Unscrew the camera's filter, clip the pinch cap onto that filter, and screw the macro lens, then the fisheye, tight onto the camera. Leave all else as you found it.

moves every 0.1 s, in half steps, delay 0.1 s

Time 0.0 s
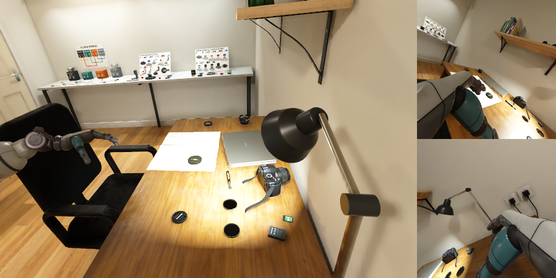C528 R467612288534535587594483470119t521486652i530630654m506630655e319607203 L377613448580543457448512415119t521513652i530370654m506370654e224615389

hold
B503499496
B510496485
B519491470
B528486455
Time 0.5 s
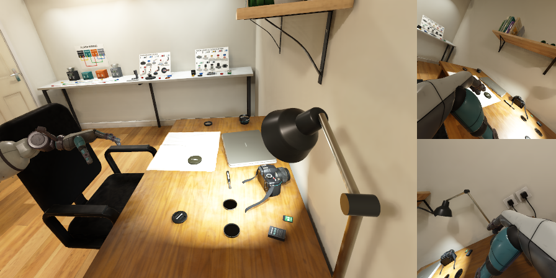C528 R468611284537535586593483467119t521486652i530630654m506630655e319607203 L382612446579542455446513417119t521514652i530370654m506370654e227615390

B537481442
B543478432
B546476426
B547475424
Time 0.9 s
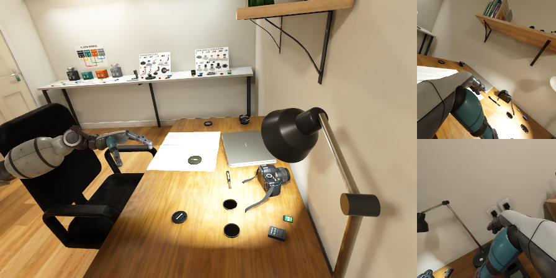C528 R481612255553535577585483450119t521486652i530630654m506630655e318607204 L429613430568542441431512429119t521514652i530370654m506370654e267615406

B547475425
B545476429
B540479436
B533483446
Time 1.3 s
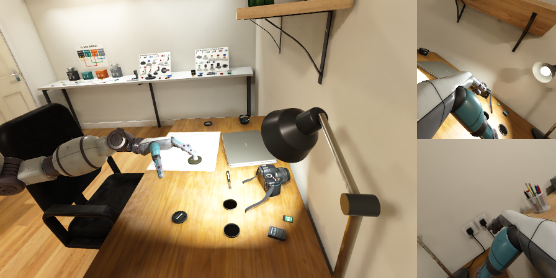C528 R489612222567535565573484433119t521486652i530630654m506630655e318607205 L473613404555543428418512445119t521514652i530370654m506370654e310614414

B525488459
B516492474
B507498489
B504505494
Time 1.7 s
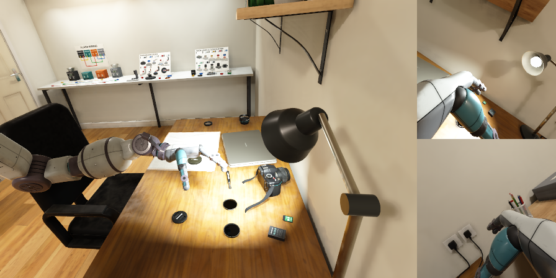C528 R489612207573535559567484428119t521486652i530630654m506630655e318607206 L490613391548543424413512452119t521514652i530370654m506370654e327615414

B507514490
B512522482
B516527478
B517527478
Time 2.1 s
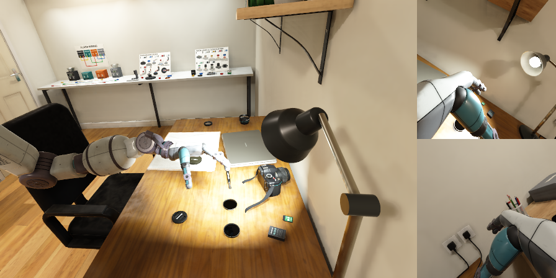C528 R486612210575535556564484425119t521486652i530630654m506630655e315607215 L493612393545543422411512455119t521514652i530370654m506370654e333615423

B514523481
B509514488
hold
B501500499
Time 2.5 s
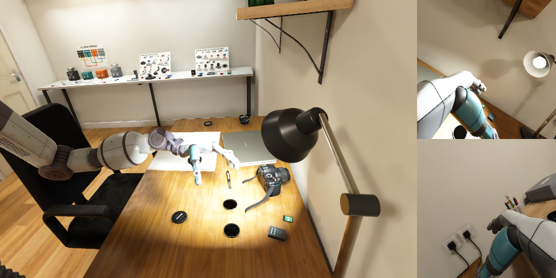C528 R484612212577535553561483422119t521486652i530630654m506630655e314607224 L499613395542542420410512459119t521514652i530370654m506370654e339614431

B500500499
B501502498
B502504497
B503505497
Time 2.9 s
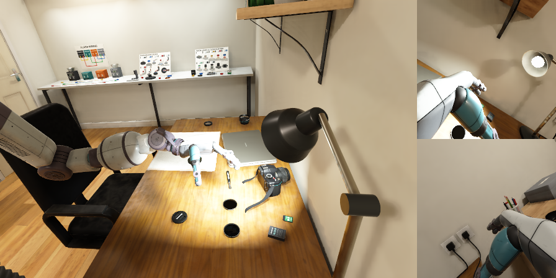C528 R484612211578535553560483422119t521486652i530630654m506630655e314607224 L499613394542543420409512459119t521514652i530370654m506370654e340615431

B503506496
B503506495
B504507494
B505508494
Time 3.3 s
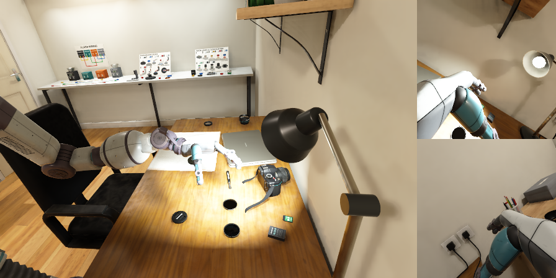C528 R483612212578535552559484421119t521486652i530630654m506630655e313607228 L501613395541543419409512461119t521514652i530370654m506370654e342615434

B505508493
B505508493
B505509493
B505510493
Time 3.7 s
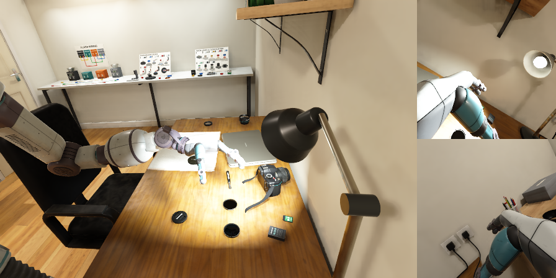C528 R482612213579535550558484420119t521486652i530630654m506630655e312607232 L504613396539543418408512462119t521514652i530370654m506370654e346615438

B505510492
B506510492
B506510492
B506509492
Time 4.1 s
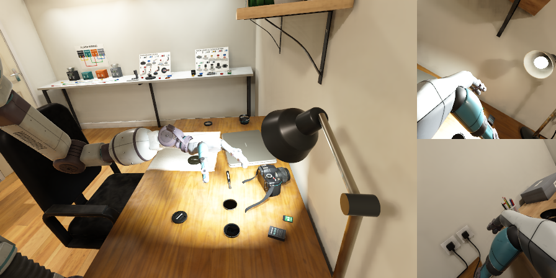C528 R481612215580535548556483419119t521486652i530630654m506630655e312607237 L506613396537543418407512464119t521514652i530370654m506370654e349615442

B506509492
B505509492
B505509492
B505509492
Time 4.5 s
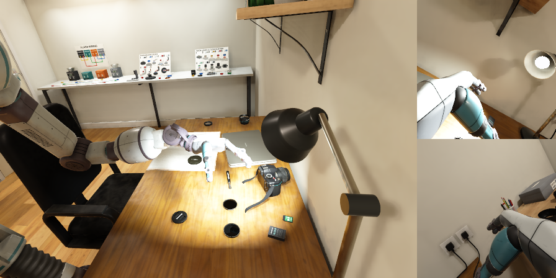C528 R480612216581535547554483418119t521486652i530630654m506630655e311607242 L509613397535543417407512467119t521514652i530370654m506370654e353615446

B505509493
B505508494
B504507494
B504506495
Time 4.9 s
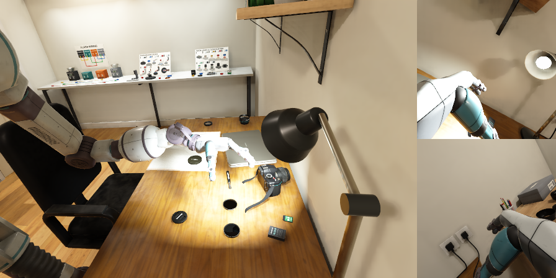C528 R479612217582535545553483417119t521486652i530630654m506630655e310607246 L512613397534543416406512468119t521514652i530370654m506370654e357615449

B503506495
B503505496
B502504497
B502503498
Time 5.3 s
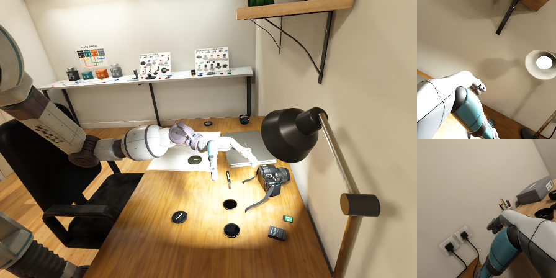C528 R478612217583535544552483416119t521486652i530630654m506630655e310607249 L513613397533543416406512469119t521514652i530370654m506370654e359615451

hold
B501501499
hold
hold
B500501499
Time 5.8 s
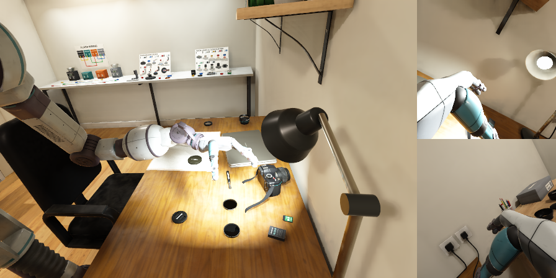C528 R478612217583535544551483416119t521486652i530630654m506630655e310607249 L514613397533543416406512470119t521514652i530370654m506370654e360615452

hold
B501502499
B501502499
B501502498
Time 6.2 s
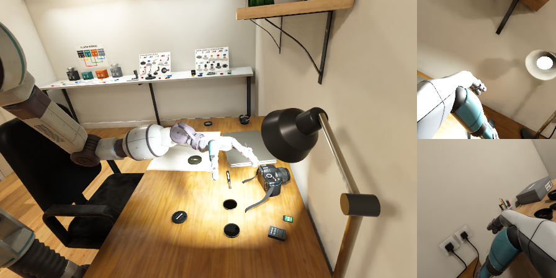C528 R478612218583535544551483416119t521486652i530630654m506630655e310607250 L514613398532543416405512470119t521514652i530370654m506370654e360615452

B501502498
B502503497
B502503497
B502503497
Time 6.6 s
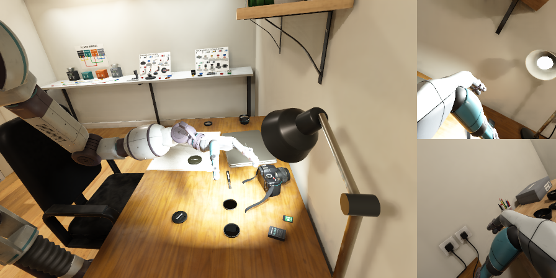C528 R477612218583535543550483415119t521486652i530630654m506630655e310607251 L515613397532543415405512471119t521514652i530370654m506370654e361615453

B502503498
B502504497
B502504497
B502504496
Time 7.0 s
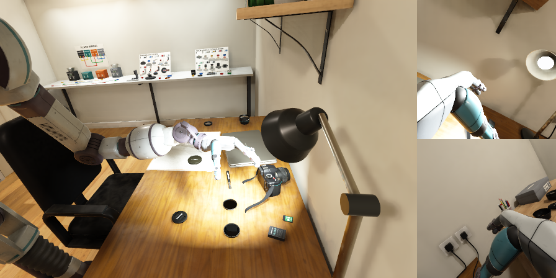C528 R477612218584535542550484415119t521486652i530630654m506630655e310607253 L516613397531543415405512471119t521514652i530370654m506370654e363615455

B503505496
B503505496
B503505496
B499498502
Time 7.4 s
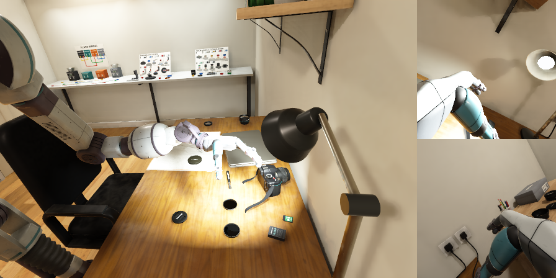C528 R476612219584535541549483414119t521486652i530630654m506630655e309607256 L517613397530543415405512473119t521514652i530370654m506370654e365615456

B496491509
B494488511
hold
hold
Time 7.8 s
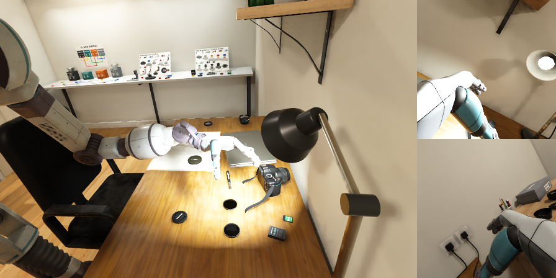C528 R477612217583535543551484415119t521486652i530630654m506630655e310607252 L515612397532543415405512471119t521514652i530370654m506370654e361615453

hold
hold
hold
hold
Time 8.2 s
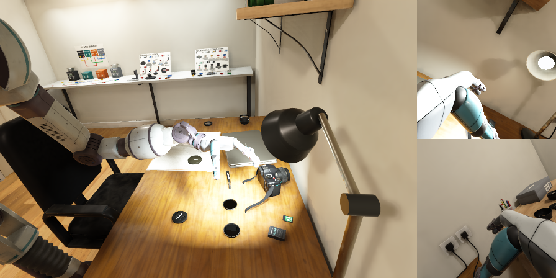C528 R477612219583535543550483415119t521486652i530630654m506630655e310607252 L515613398532542415405512471119t521514652i530370654m506370654e361615454

hold
hold
hold
hold
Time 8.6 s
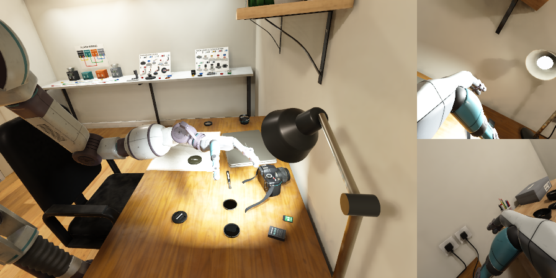C528 R477612218583535543550483415119t521486652i530630654m506630655e310607252 L515613398532543415405512471119t521514652i530370654m506370654e361615454

hold
hold
hold
hold
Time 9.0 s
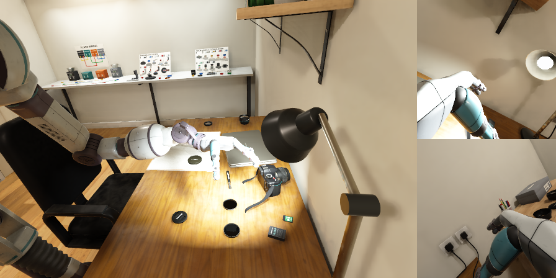C528 R477612218583535543550483415119t521486652i530630654m506630655e310607252 L515613398532543415405512471119t521514652i530370654m506370654e361615454

hold
B499499501
B498497502
B497495504
B498495504
B500500500
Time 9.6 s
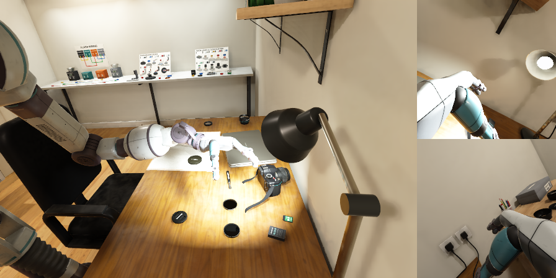C528 R477612218583535543551483416119t521486652i530630654m506630655e310607250 L514613397532543415405512470119t521514652i530370654m506370654e360615452

Li499500500m500504500
Li497500500m500529496
Li494500499m501562475
Li493500499m502562452
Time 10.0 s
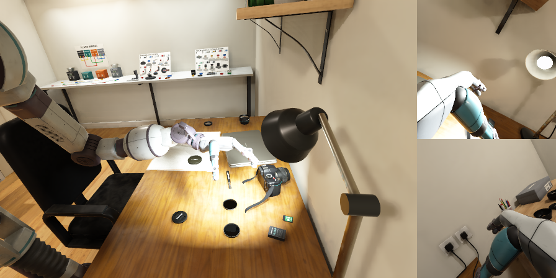C528 R478612218583535543551483416119t521486652i530630654m506630655e310607251 L514613398532542415405512470112t521514652i528371654m506392652e360615453

Lm502537450
Lm502514470
Lm501504490
Lm500502493
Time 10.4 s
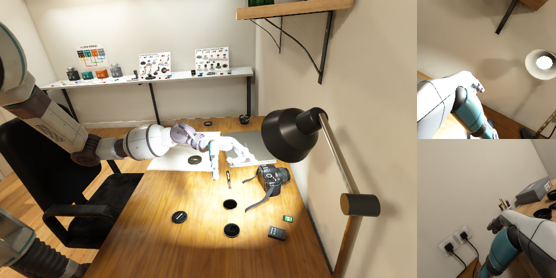C528 R477612217583535543551484415119t521486652i530630654m506630655e310607250 L514613397532543415405512470086t521514652i522371653m508445599e360615453

hold
hold
hold
L502500499i500503501
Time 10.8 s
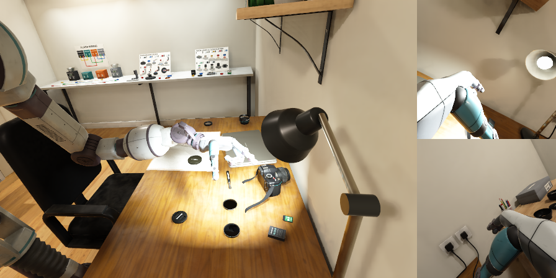C528 R477612218583535543551483416119t521486652i530630654m506630655e310607250 L514613397532543415405512470085t521514652i522371653m508446593e360615453

L508504494508506499500t500496501i500511502
L518508487516512497500t500493502i500514502
L531512481524520496500t500491501i500513501
L539516475528526494500t500490500i500511500
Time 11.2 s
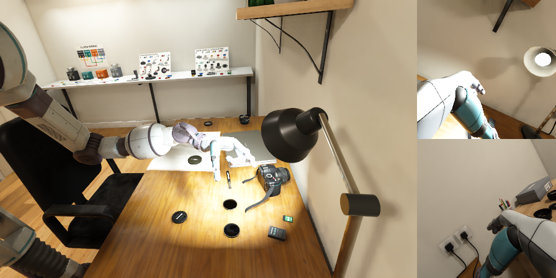C528 R477612218583535543551483415119t521486652i530630654m506630655e310607250 L516614396528548417404516476074t522509653i522383655m508446593e367612456

L547516472536532492500t500489500i500504500
L551514472543536489500t500490500i500503500
L555506477549542487500t500497500i500505500
L557502485552548485500t500487501i501518500m500500497
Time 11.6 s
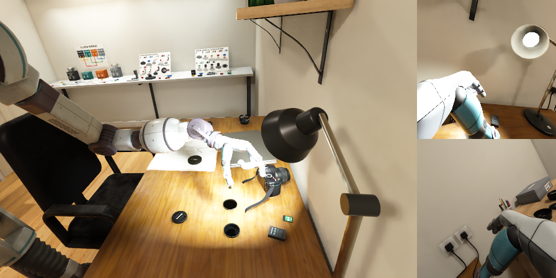C528 R477612218583535543551483415119t521486652i530630654m506630655e310607251 L525618390514568428403525505057t522495654i522391655m508446593e387603460

L558496498552552483500t500499500i499500500m501500500
L560494510551554481500t500498500i500498500m500500501
L559494524550554479500t499503499i499491499
L559494537547554478500i500496500
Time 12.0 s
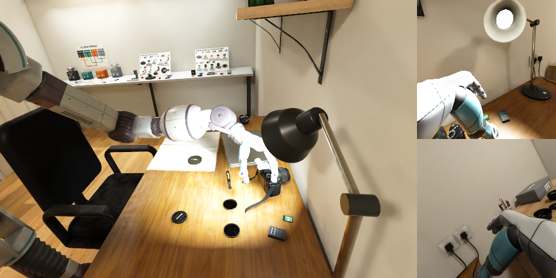C528 R477612218583535543551483415119t521486652i530630654m506630655e310607251 L535619391503587450414527543050t522492654i522396655m509446592e405593461

L557494553545556477500t500501500
L559494568545556477500i500499500
L559492581542556476500
L558490588540554477500
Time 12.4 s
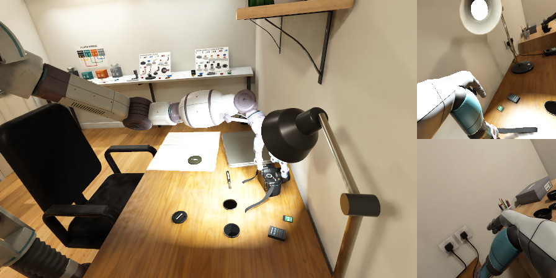C528 R477612218583535543551483415119t521486652i530630654m506630655e310607251 L549618404505598483447517583053t521493654i521392655m508446593e428575458

L552492586535548480500
L543500575528540485500
L527522549517526490500
L514542526511512495500
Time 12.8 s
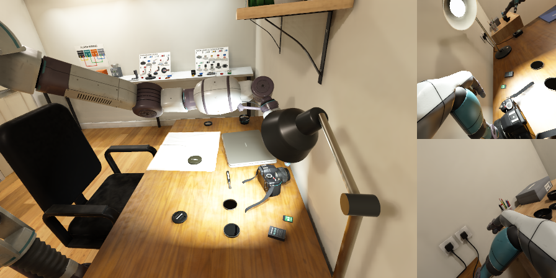C528 R477612218583535543551483415119t521486652i530630654m506630655e310607251 L558617420515599500475504597053t521493654i521392655m508446593e437565455

L504550509505504498500
L503540501
L500524500
hold
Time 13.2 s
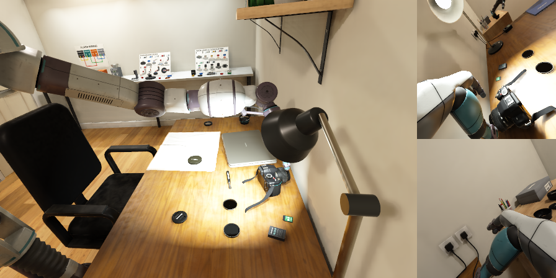C528 R477612218583535543551483415119t521486652i530630654m506630655e310607250 L560627424517598503481501598053t521493654i521392655m508446593e440565451

hold
hold
L501512502500498500500
L501522502
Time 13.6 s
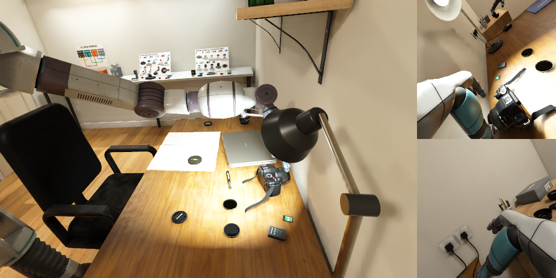C528 R477612218583535543551483416119t521486652i530630654m506630655e310607250 L560627424518598503481500598053t521493654i521392655m508446593e440565451

L502536504501498502500
L505540502500498500500
L507542501
L507542501
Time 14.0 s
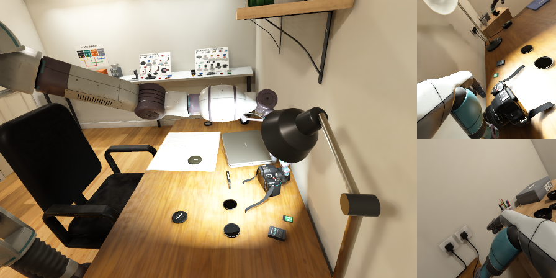C528 R477612218583535543551483415119t521486652i530630654m506630655e310607250 L561634424517598503480501598053t521493654i521392655m508446593e441566447

L505536502
L504530500
L504522500
L504516500
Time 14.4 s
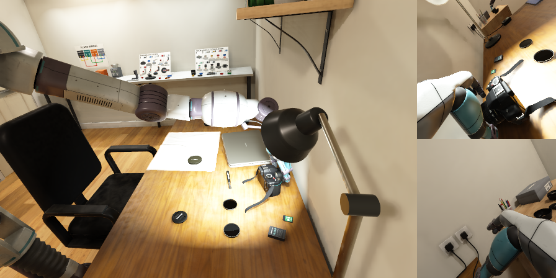C528 R477612218583535543551483415119t521486652i530630654m506630655e310607250 L562642424517598503480501598053t521493654i521392655m508446593e443566443

hold
hold
hold
L498502501
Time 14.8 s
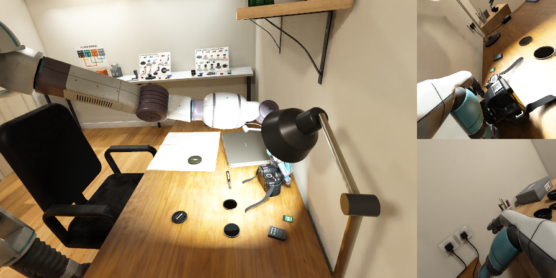C528 R477612218583535543551483415119t521486652i530630654m506630655e310607250 L562643424517598503479500598053t521493654i521392655m508446593e444566442

hold
hold
L501500502t500498500i500504500
L501502502500498500500t500496500i500505500
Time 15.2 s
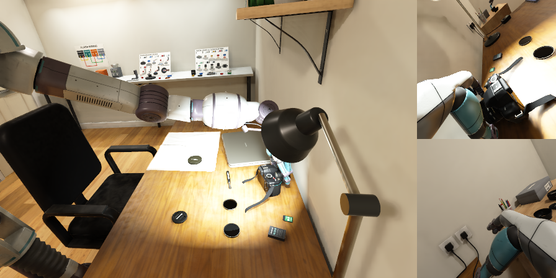C528 R477612218583535543551483416119t521486652i530630654m506630655e310607250 L562643424517598503479500598053t521493654i521392655m508446593e444566442

Li500505500
Lt500497500i500505500
Lt500497500i500505500
Lt500497500i500505500
